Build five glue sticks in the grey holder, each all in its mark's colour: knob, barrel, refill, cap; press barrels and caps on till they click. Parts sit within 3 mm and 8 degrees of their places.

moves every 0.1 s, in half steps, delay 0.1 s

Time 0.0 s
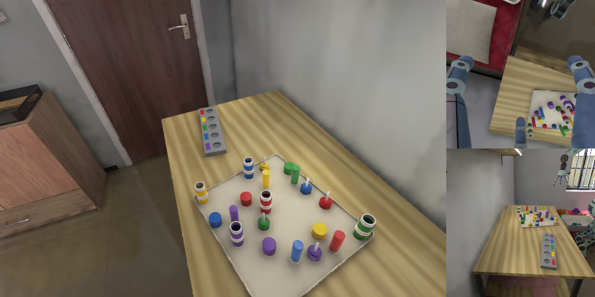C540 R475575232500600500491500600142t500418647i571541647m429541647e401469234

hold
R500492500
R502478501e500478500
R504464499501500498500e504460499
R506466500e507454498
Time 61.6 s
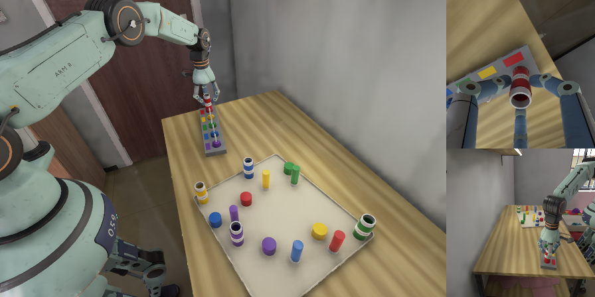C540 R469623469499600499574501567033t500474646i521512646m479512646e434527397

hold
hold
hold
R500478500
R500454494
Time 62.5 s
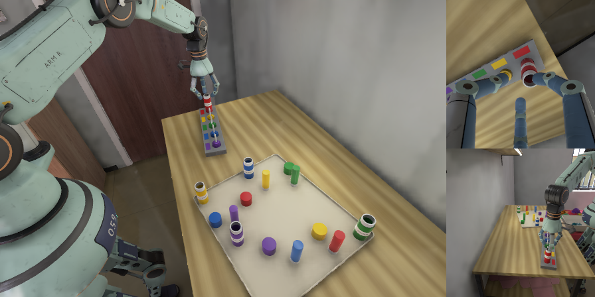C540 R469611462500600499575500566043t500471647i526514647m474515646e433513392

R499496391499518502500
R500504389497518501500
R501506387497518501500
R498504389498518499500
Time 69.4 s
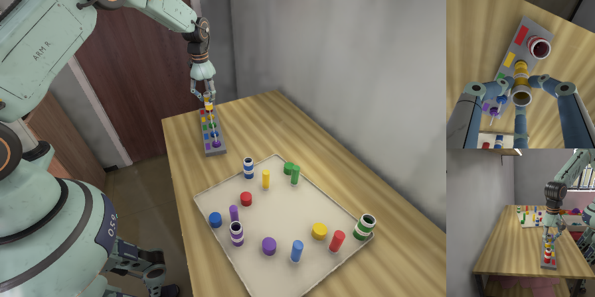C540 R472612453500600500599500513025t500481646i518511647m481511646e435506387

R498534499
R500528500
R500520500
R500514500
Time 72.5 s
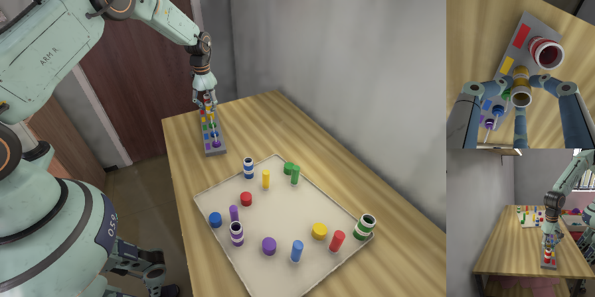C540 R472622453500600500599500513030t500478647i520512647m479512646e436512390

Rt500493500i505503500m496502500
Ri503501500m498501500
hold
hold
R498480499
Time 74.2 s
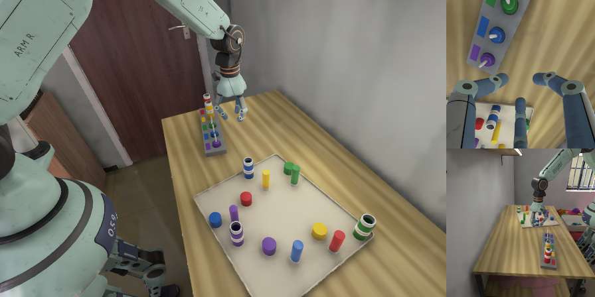C540 R499611414500600501599500513043t500470647i526515647m474515646e448496367

R562504412
R560504411
R560506411
R563506410
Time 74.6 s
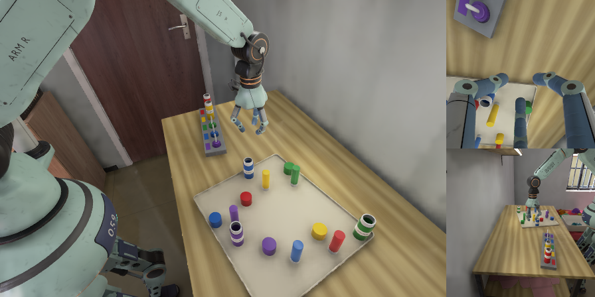C540 R513612394499600501599500513043t500470647i526515647m474515646e455496357

R562504412
R563504410
R560504411499500497500
R560506411
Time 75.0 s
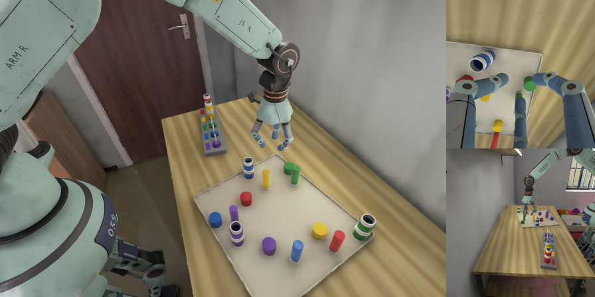C540 R526613375499600501599501513043t500470647i526515647m474515646e462499347

R560504411
R562506412
R562504412
R560504411
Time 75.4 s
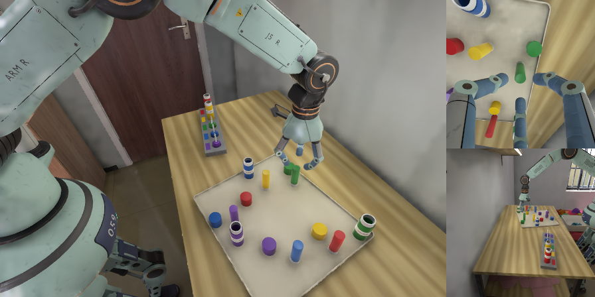C540 R540614355500600501599500513043t500470647i526515647m474515646e469505338

R560504411
R560506411
R560506413
R559506415
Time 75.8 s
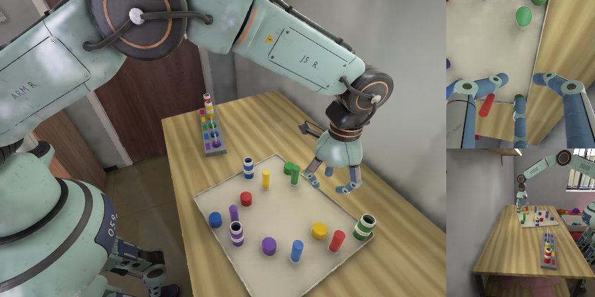C540 R553615336500600500599500513043t500470647i526515647m474515646e476515327

R557506421
R544504439
R530502458
R516500480
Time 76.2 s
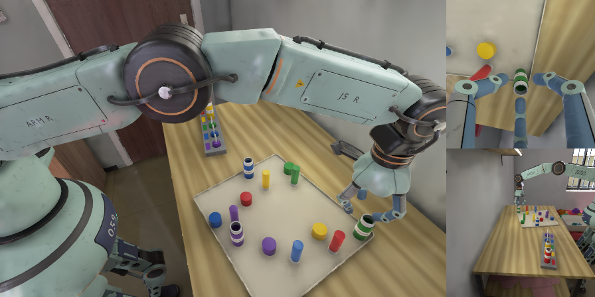C540 R565616319500600500599500513043t500470647i526515647m474515646e481533318

hold
hold
hold
R503512499499500497500
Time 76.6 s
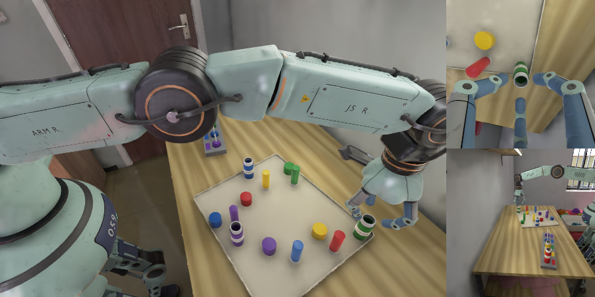C540 R567616316500600500599500513043t500470647i526515647m474515646e482537317

R503526497
R501538498
R502542501t500505500i496498500m504498500
R500538500
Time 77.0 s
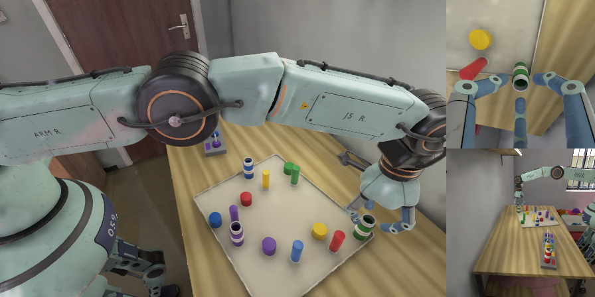C540 R568621316501600500599499513043t500470647i526515647m474515646e482540317

R500526500t500505500i495498500m504498500
R500514500t500505500i495497500m504498500
Rt500505500i496497500m504498500
Rt500505500i496497500m504498500
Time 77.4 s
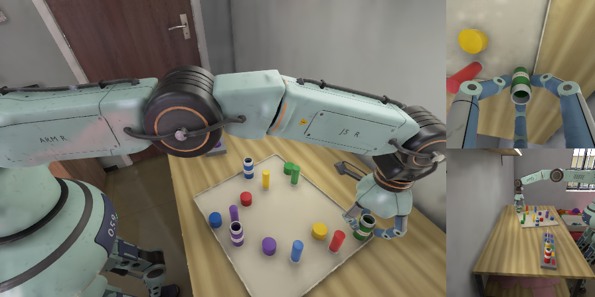C540 R568627316501600500599499513032t500477647i521512647m479512646e483544317

Rt500501500i499499500m504498500
Rt500503498i495497497m504497498
Rt500508496i489493494m510494495
R500498500t500514494i483490491m515491492
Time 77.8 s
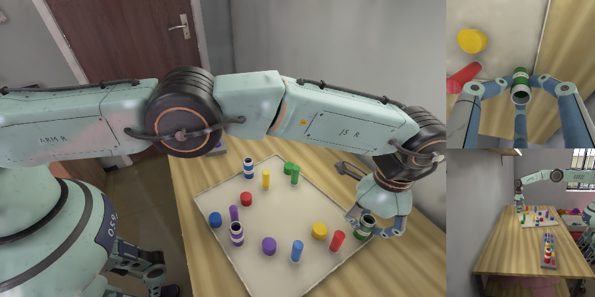C540 R568627316501600500599499513027t500479647i518511646m481511647e483544317

R500480500m515491492
R499458502
R495430507
R487414517m516492492
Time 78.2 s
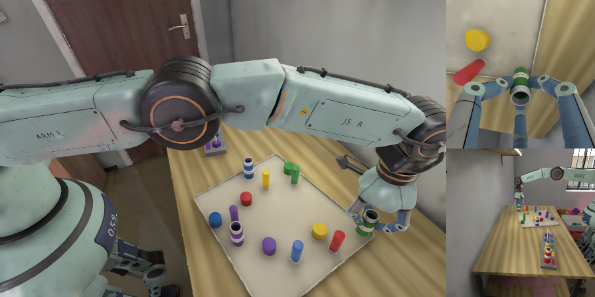C540 R568621316501600500599499513025t500480646i517511646m482510646e482541317

R472416536
R455436558
R443464573
R439486580
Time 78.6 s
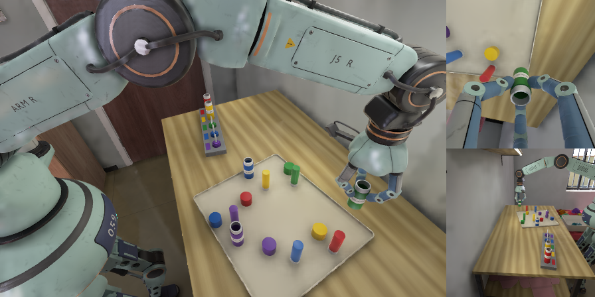C540 R560605326502600500599498513025t500480646i517511646m482511646e478519321

R437498584
R437502585
R437504584
R437502584
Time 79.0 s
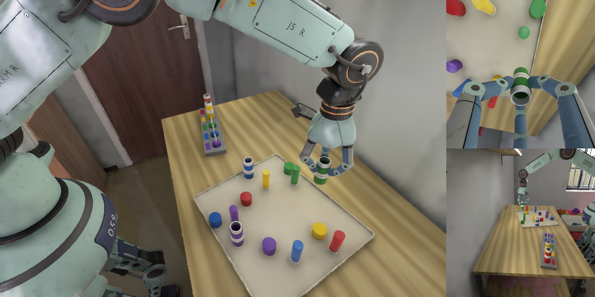C540 R548605342502600499599498513025t500480646i517511646m482511646e470504331

R437502585
R435502585
R436504583
R437502584
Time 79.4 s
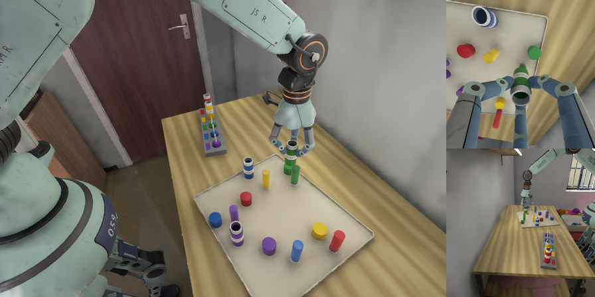C540 R532605362502600499599498513025t500480646i517511646m482511646e463496340

R437502584
R435504585
R437504585i486490492
R438502582
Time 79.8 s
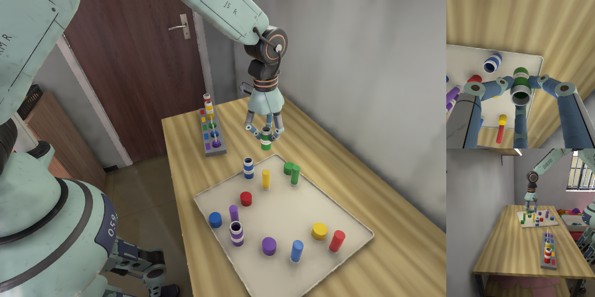C540 R518606381502600499599498513025t500480646i517511646m482511646e456492349

R437502584
R435504585
R437502584
R438502582
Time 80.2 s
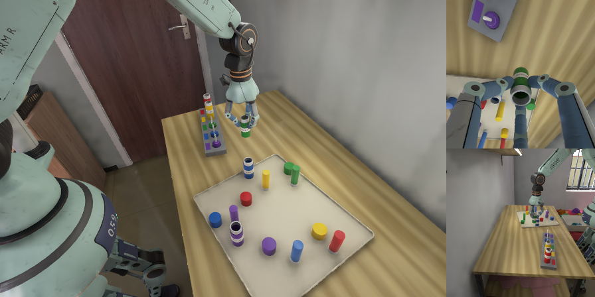C540 R504607399502600499599498513025t500480646i518510646m482511646e450490358

R436504583
R437504584
R437502584
R437502584
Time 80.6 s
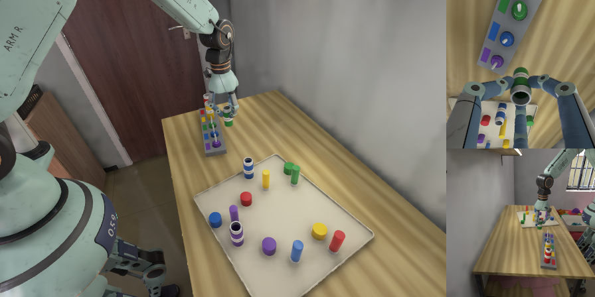C540 R490607418502600499599498513025t500480646i518510646m482511646e443491367

R438502582
R443504575
R457504553
R475500533
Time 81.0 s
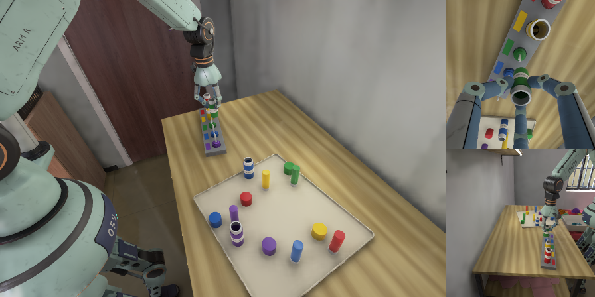C540 R477608434502600499599498513025t500480646i518510646m482511646e437494376

R487500519
R493500508
R497500503
hold
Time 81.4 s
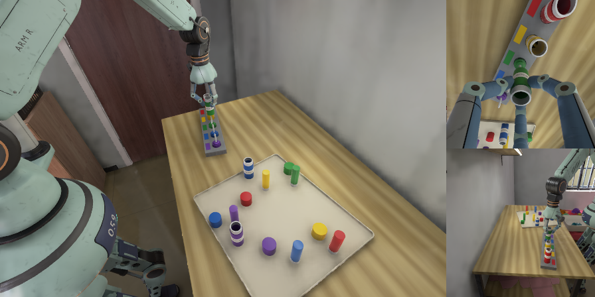C540 R474608438502600500599498513025t500480646i518510646m482511646e435495379

hold
hold
R500514500499500502500
R501528498
R501536498497500501500
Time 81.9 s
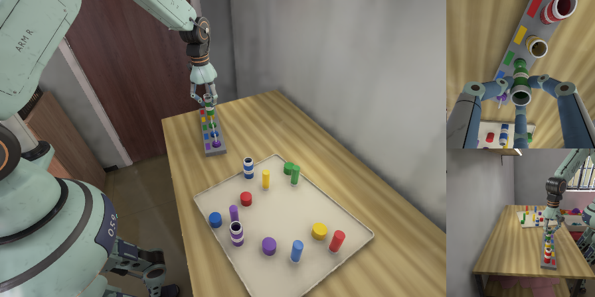C540 R474609438501600500599499513025t500480646i518510646m482511646e436496379

R500538500
R500534500i486490493m515490492
R498528499
R500520500
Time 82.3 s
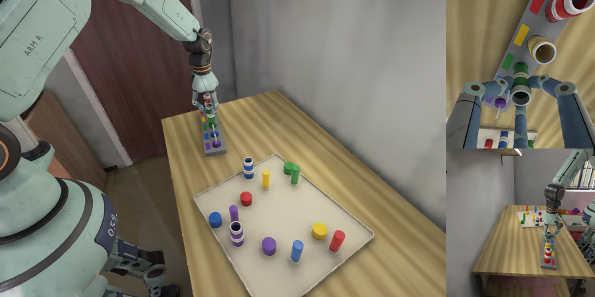C540 R474617438500600498599500513025t500480646i518510646m482511646e437501382

R500514500
R500512500
R500514500
R500516500
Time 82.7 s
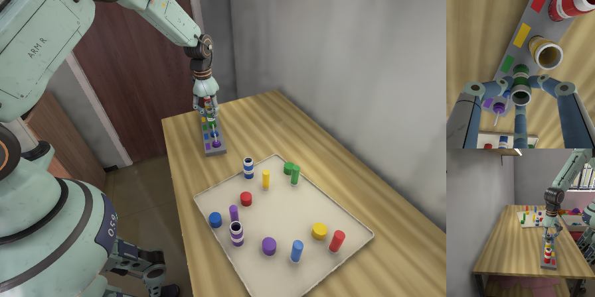C540 R474621438500600498599500513025t500480646i518510646m482510646e438503383

R500522500
R500526500
R498530499i484491492m515492493
R498532499
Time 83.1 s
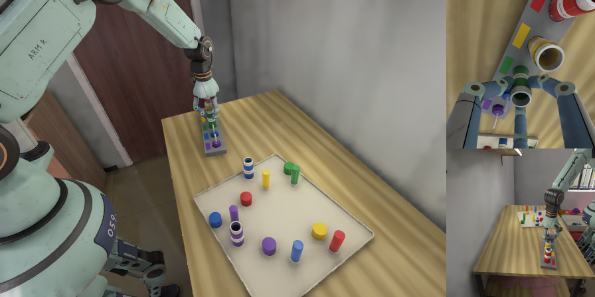C540 R474622438501600499599499513024t500480646i517510646m482510645e438504383

hold
hold
R501514498
R501502498
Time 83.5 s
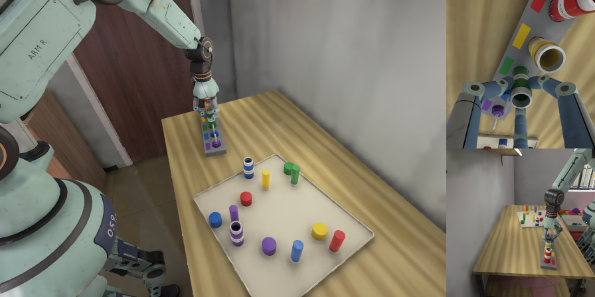C540 R474622438501600499599499513024t500481645i517511645m482511645e438504383

R500496500
R500492500
R500492500
hold
